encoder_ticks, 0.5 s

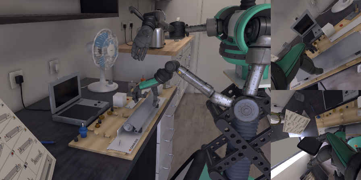R joints 85 21 -71 92 -89 51 -52, 493 182 382, -19 98 -8, 53 3 -85, 96, tips 15 -12 123, 21 106 124, 4 106 125, -13 107 122, -28 104 102. L joints 9 14 -18 120 8 -77 10, 479 119 102, 10 -1 -100, -97 24 -10, 72, tips 15 -3 125, 24 -90 125, 6 -90 126, -10 -41 66, -22 -39 59. Torso joints 268. Base. Camera 423 1130 511, 10 -94 -33, -99 -10 0
3018,2287,1242,3100,1031,2634,1462,96,15,-12,123,21,106,124,4,106,125,-13,107,122,-28,104,102,2156,2205,1848,3415,2139,1175,2161,72,15,-3,125,24,-90,125,6,-90,126,-10,-41,66,-22,-39,59,268,0,0,2048

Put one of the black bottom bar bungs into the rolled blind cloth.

2882,2383,1340,3193,1434,2329,1740,96,15,-12,123,21,106,124,4,106,125,-13,107,122,-28,104,102,2156,2205,1848,3414,2139,1176,2161,72,15,-2,125,24,-90,125,6,-90,126,-10,-41,65,-22,-40,59,268,0,0,2048
